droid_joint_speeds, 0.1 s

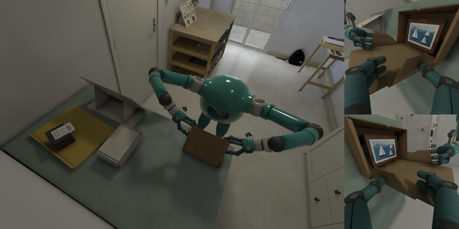R joints 135 86 -85 103 -34 52 130, 530 -91 1040, 12 81 -58, 0 58 81, 67, tips 0 -43 145, 12 41 147, -12 41 147. L joints 132 90 -82 106 -36 52 133, 528 114 1040, 17 -80 -57, -4 58 -82, 68, tips 0 44 145, 12 -40 146, -12 -42 147. Torso joints 325. Base. Camera 1077 12 1794, -61 -25 -75, -46 88 7

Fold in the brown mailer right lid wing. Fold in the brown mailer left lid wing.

[-0.95, 0.16, 0.45, -0.05, 1.33, -0.21, -1.22, 0.51, 0.000, 0.000, 0.000, 0.000, 0.000, 0.000, 0.000, 0.000, 0.000, -0.90, 0.16, 0.38, -0.03, 1.45, -0.29, -1.32, 0.51, 0.000, 0.000, 0.000, 0.000, 0.000, 0.000, 0.000, 0.000, 0.000, 0.000, 0.000, 0.000, 0.00]
